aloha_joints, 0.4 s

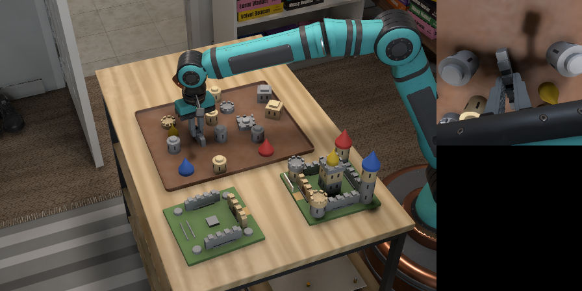R joints 18 22 83 0 75 62, 832 -249 33, 0 0 -100, 98 18 0, 13. Camera 1100 1084 1165, -18 -73 -66, -96 27 -4
[0.313, 0.382, 1.441, 0.003, 1.311, 1.074, 0.12]

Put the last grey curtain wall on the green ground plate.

[0.311, 0.378, 1.412, 0.003, 1.344, 1.076, 0.00]
